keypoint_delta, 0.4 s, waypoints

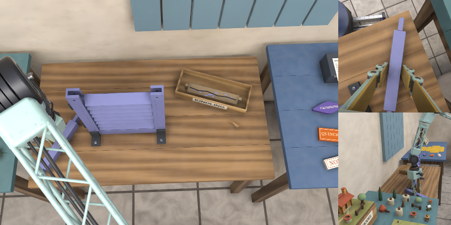R -483 1391 408, -6 99 -11, -88 0 47, 46. Camera 1428, 0 93 37, 100 0 0

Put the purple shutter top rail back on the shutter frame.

R499488500461500522543500478
